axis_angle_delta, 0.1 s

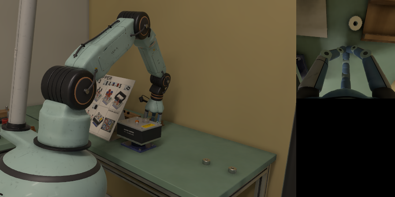R 539 179 29, 0 18 -98, 90 -42 -8, 0, tips 0 -6 147, 7 5 147, -6 5 147. Base. Camera -478 -728 472, 72 66 -22, 68 -73 5

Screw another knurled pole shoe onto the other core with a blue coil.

position: 0.0 0.0 0.5; thumb: 0.0 0.4 -0.2; index: -0.5 -0.2 -0.3; middle: 0.6 -0.3 -0.3
base: 0.0 0.0 0.0
